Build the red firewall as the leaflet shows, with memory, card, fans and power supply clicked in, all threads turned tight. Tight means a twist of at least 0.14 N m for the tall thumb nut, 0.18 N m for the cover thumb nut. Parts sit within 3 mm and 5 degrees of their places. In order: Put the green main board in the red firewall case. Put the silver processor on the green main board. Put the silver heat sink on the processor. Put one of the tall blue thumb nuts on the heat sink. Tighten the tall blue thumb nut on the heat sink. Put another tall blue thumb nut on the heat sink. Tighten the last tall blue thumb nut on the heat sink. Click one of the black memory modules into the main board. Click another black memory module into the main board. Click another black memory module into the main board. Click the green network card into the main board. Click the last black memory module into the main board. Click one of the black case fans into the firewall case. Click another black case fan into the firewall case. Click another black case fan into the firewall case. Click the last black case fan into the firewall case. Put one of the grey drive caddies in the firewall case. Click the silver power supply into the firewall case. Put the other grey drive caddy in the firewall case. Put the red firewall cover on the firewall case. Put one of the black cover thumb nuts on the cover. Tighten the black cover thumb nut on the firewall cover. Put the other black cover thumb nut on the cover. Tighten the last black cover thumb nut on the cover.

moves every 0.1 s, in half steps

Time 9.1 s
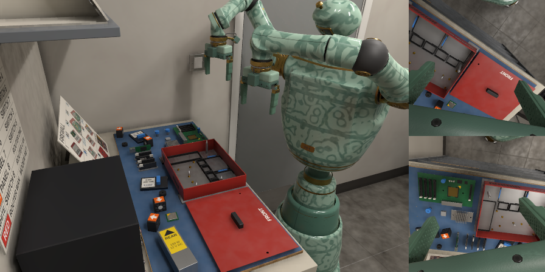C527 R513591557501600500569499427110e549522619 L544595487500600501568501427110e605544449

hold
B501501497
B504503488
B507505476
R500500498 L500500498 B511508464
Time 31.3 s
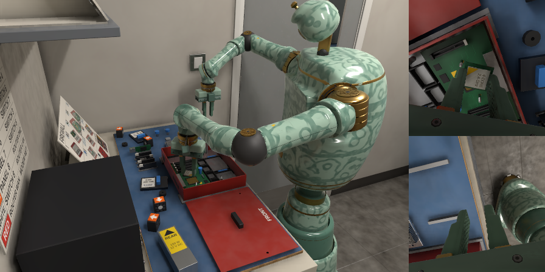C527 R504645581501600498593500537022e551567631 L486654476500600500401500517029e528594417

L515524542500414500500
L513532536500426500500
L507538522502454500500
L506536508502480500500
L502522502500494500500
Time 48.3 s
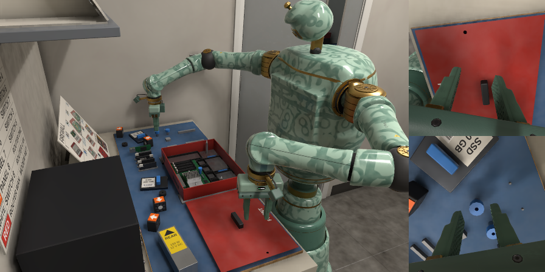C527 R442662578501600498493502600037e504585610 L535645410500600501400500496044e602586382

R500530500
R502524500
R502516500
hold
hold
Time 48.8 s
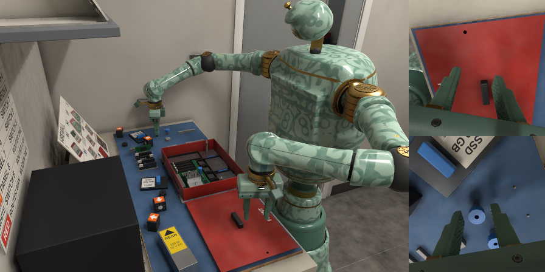C527 R443667578501600498493502600037e503587608 L535645410500600501400500496044e602586382

hold
R500498502500500502463
hold
hold
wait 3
R502486500
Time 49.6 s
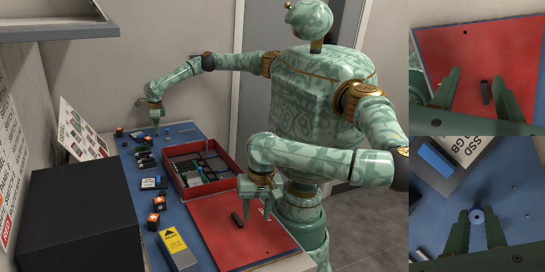C527 R442667578500600498493502600020e504587609 L535645410500600501400500496044e602586382

R502470496
R508448484500492500500
R517436468500480498500
R532448441500466498500e498472498
R542466417500452500500e492476488
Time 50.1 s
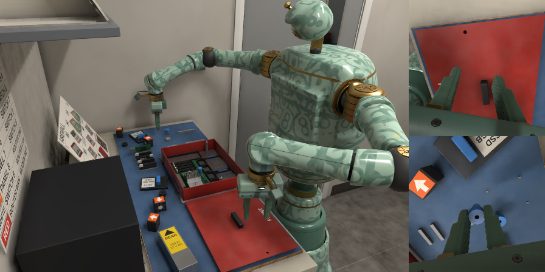C527 R446655571501600498479502598020e504582611 L535645410500600501400500496044e602586382

R546480405500446500500
R551490401500444498500
R551494401500444498500
R551492401498444500500
R551492401498444500500
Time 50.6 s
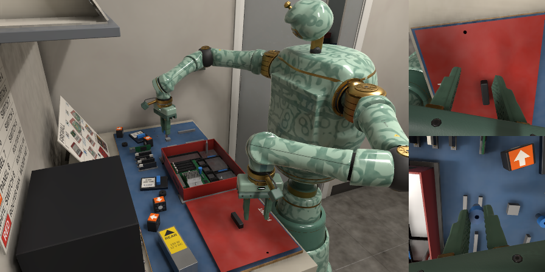C527 R460651545501600499433502574020e500580603 L535645410500600501400500496044e602586382

R551494403500444498500
R549494403500444498500e480496441
R549492401498444500500e480494433
R549490401498444500500
R551492403500444500500
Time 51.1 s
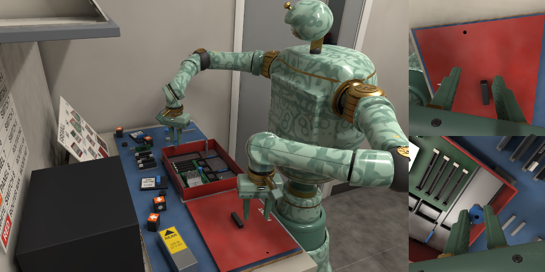C527 R473649518502600499404502530020e495580586 L535645410500600501400500496044e602586382

R551494403500444500500
R549496403498446500500
R542510415498452500500
R536528433500460500500
R521536461500476500500
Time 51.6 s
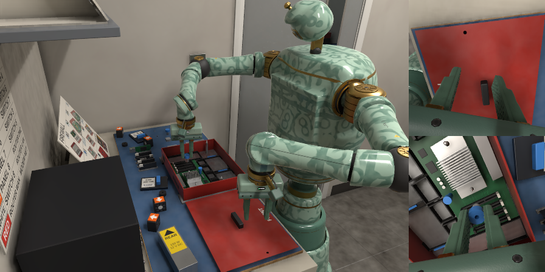C527 R485651495502600500402502483020e494584566 L535645410500600501400500496044e602586382

R508536484498490500500
R502522498
hold
hold
hold
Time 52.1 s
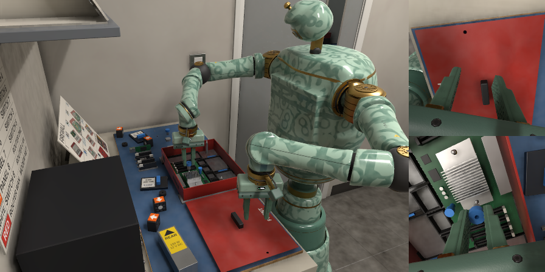C527 R486656493502600499402502478020e494588564 L535645410500600501400500496044e602586382

R500500500
hold
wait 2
R502502500
R502506500
R502512500e500500498
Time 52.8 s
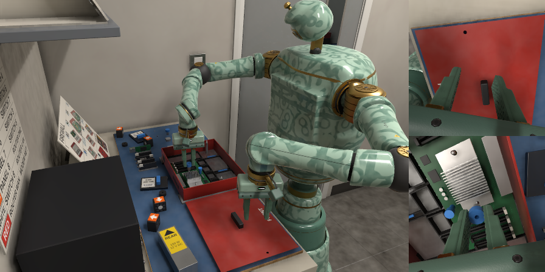C527 R486658493502600499402502479020e494589564 L535645410500600501400500496044e602586382

R500514500
R500512500
R502512502500508500500
R502506502500546502500
R500502502500588500500
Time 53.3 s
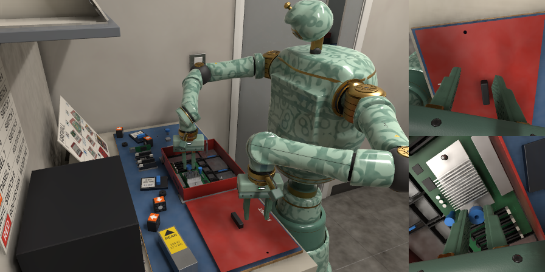C527 R486660493502600499400502501020e494589563 L535645410500600501400500496044e602586382

R502502502500608500500
R502502500500614500500e500474494
R502502500500614500500
R502502500500614500500
R502502500500612500500
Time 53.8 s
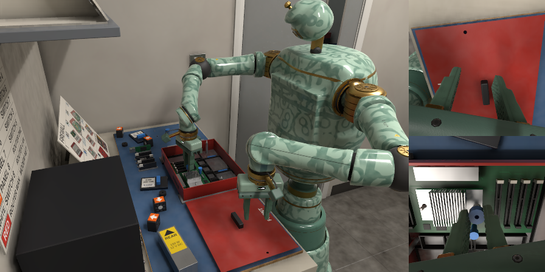C527 R486660493502600499452502588020e494583562 L535645410500600501400500496044e602586382

R502502500500612500500e500472488
R502502500500612500500
R502502500500612500500
R502502500500612498500e504470486
R502502500500614498500
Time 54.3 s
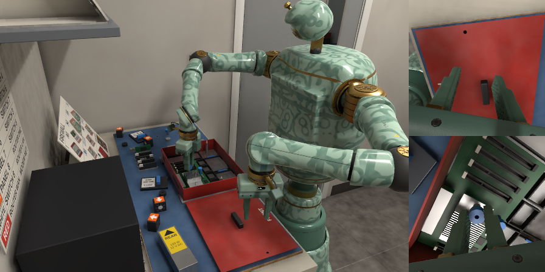C527 R486660493502600498552500586020e495575559 L535644410500600501400500496044e602586382

R502502500502612500500
R502502500500612500500
R502502500500612498500e506474482
R502502500500612498500e504484488
R502502500500612500500
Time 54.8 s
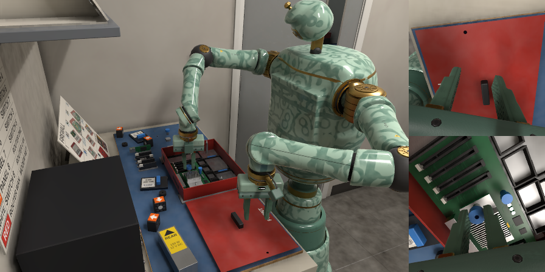C527 R486660493502600499600498498020e496569555 L536645410500600501400500496044e602586382

R502502500500612500500e500500496
R502502500500610498500e498508504
R502502500500612498500e500502500
R500502500500612500500e500502498
R500502500500612500500e498508504
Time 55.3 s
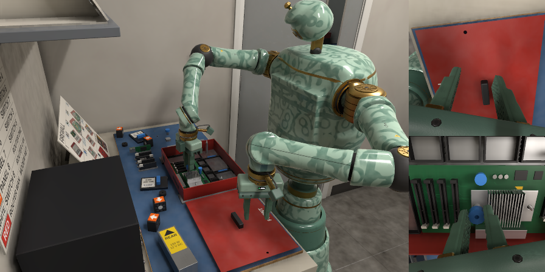C527 R486660493502600499548498412020e496568554 L536645410500600501400500496044e602586382

R500502500498612500500e498506502
R500502500498612500500e500500500
R500502500500614500500e500502502
R500502500500612500500
R500502500498612500500
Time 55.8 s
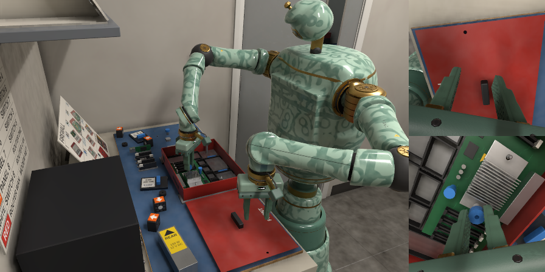C527 R486660493502600499448500414020e496568554 L536645410500600501400500496044e602586382

R500502500498612500500
R500502500500612500500
R502502500500604500500e521460463 Le500500500
R500502500500564500500
R500502500500524500500
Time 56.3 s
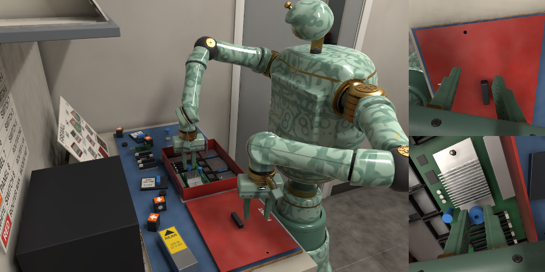C527 R486661493502600499402502479019e500560548 L536645410500600501400500496044e602586382

hold
hold
R500500500500450500510e496506510
R502500500500402500508
R502500500500386500500e479544537
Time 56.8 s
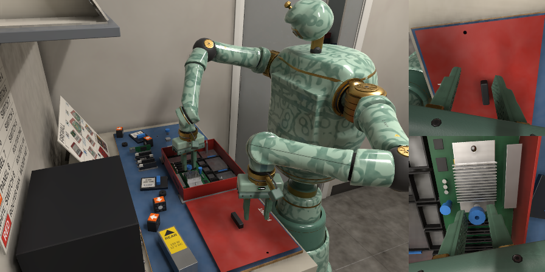C527 R487661492502600499421501439027e499561549 L535645410500600501400500496044e602586382

R500500502500386500500
R498498502500386500500
R500498500498386500500
R502500500498386500500
R502500500500386500500
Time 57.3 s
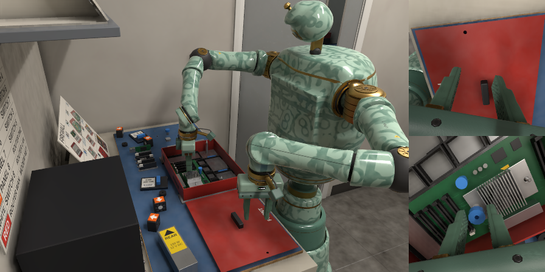C527 R486660493502600498516498401027e495572557 L535645410500600501400500496044e602586381

R500500500500386500500
R500500500500386500500
R502498500500386500500
R502498500500388502500e500520508
R502500500500388500500
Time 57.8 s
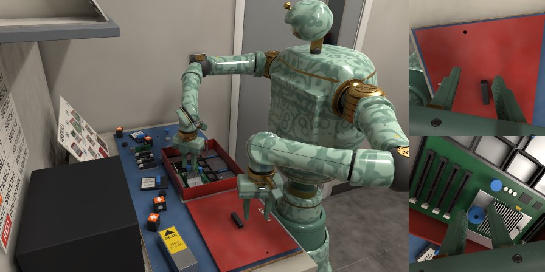C527 R486660492502600499594498466027e494580560 L535644410500600501400500496044e602586382

R500500500500386500500
R500502502500386500500
R500500502500386500500
R502500502500386500500
R502498500498386500500
